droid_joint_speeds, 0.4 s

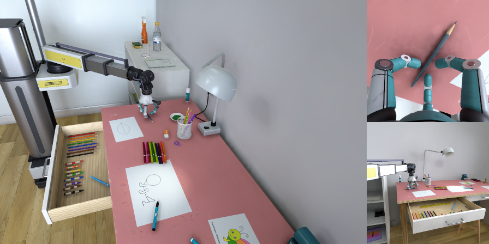R joints 47 133 133 0 -90 128, 535 -516 747, 0 -1 -100, -99 -10 0, 33, tips 0 -25 133, 21 12 133, -21 12 133. Torso joints 513. Camera 283 -1694 1510, 32 76 -56, 94 -35 6

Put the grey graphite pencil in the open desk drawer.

[0.00, 0.001, 0.001, 0.00, 0.00, 0.00, 0.77, 0.000, 0.000, 0.000, 0.000, 0.000, 0.000, 0.000, 0.000, 0.000, -0.021]
